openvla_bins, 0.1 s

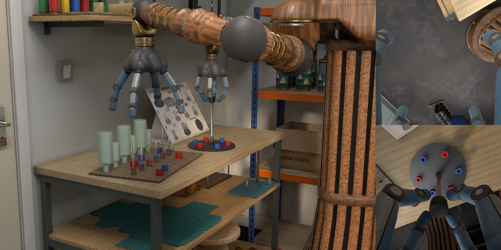R 114 -126 2341, 1 98 18, 98 3 -19, 44, tips 0 -32 178, 33 0 179, 0 32 179, -32 0 179. L -127 -55 1508, 0 98 18, 27 -18 95, 195, tips 0 110 179, 110 0 179, 0 -110 179, -110 0 179. Base. Camera 1357, 0 -98 -18

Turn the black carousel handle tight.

128 128 128 128 128 128 59 128 128 128 128 128 128 128 128 128 128 128 128 128 128 128 128 128 128 255 128 128 128 128 128 128 128 128 128 128 128 128 128 128 128
